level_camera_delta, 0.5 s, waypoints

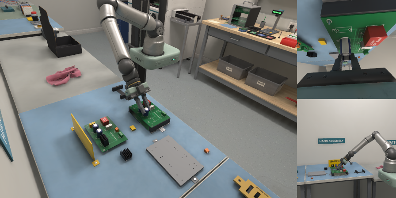R 28 562 679, 47 69 -56, 77 0 64, 23. Base. Camera 1485, 4 59 81, 100 -7 0

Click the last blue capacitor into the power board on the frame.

R500503500503500502510 B500500500
